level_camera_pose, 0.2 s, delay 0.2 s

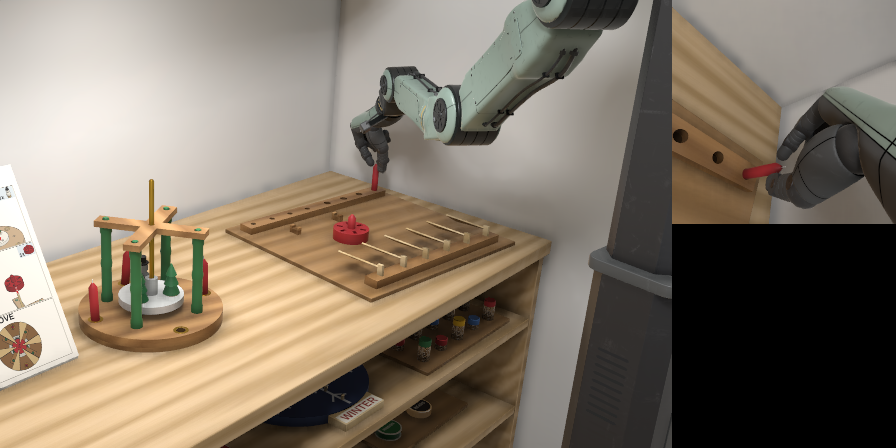R 134 638 2029, 25 93 25, -57 -6 82, 9, tips 20 37 149, 21 77 150, 8 52 90, -13 49 79. Base. Camera 726, 3 36 93, 100 -7 0
R534659757525593525443494582009t500500500i500500500m500500500r500500500 B500500500

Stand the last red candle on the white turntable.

R534663757525593525443493582000t499508500i500492500m500500499r500500499
